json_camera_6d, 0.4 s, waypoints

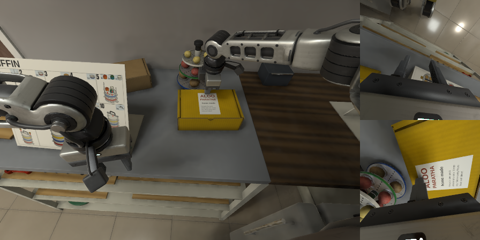R 110 -117 644, 0 47 88, 0 88 -47, 0. L -153 112 382, 0 64 77, -98 13 -11, 50. Base. Head -10 50. Camera 512, 0 -64 -77
{"right": {"position": [0.110, -0.117, 0.644], "rotation": [1.000, 0.000, 0.002, 0.001, 0.884, -0.468], "gripper": 0.000}, "left": {"position": [-0.153, 0.112, 0.382], "rotation": [0.174, 0.756, -0.632, -0.985, 0.133, -0.111], "gripper": 0.050}, "base": [0.000, 0.000, 0.000], "head": [-0.176, 0.874]}

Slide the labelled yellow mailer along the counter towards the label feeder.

{"right": {"position": [0.111, -0.123, 0.639], "rotation": [1.000, 0.000, 0.001, 0.000, 0.885, -0.465], "gripper": 0.000}, "left": {"position": [-0.153, 0.112, 0.382], "rotation": [0.174, 0.756, -0.631, -0.985, 0.133, -0.111], "gripper": 0.050}, "base": [0.000, 0.000, 0.000], "head": [-0.176, 0.873]}
